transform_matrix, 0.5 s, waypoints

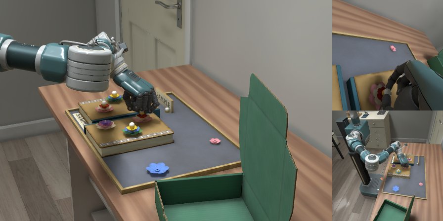R 527 -167 881, 3 -3 -100, 71 -70 4, 3, tips 18 34 106, 19 58 108, 7 45 62, -10 43 56, -22 41 51. Base. Camera 12 -1523 1530, 37 84 -40, 92 -40 -1
matrix: 0.704 0.709 0.031 0.527 0.710 -0.704 -0.029 -0.167 0.001 0.042 -0.999 0.881; gripper: 0.003; thumb: 0.018 0.034 0.106; index: 0.019 0.058 0.108; middle: 0.007 0.045 0.062; ring: -0.010 0.043 0.056; little: -0.022 0.041 0.051
base: 0.000 0.000 0.000

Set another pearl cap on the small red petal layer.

matrix: 0.704 0.709 0.031 0.527 0.710 -0.704 -0.028 -0.167 0.002 0.042 -0.999 0.877; gripper: 0.000; thumb: 0.018 0.041 0.103; index: 0.020 0.050 0.104; middle: 0.007 0.045 0.063; little: -0.021 0.041 0.051
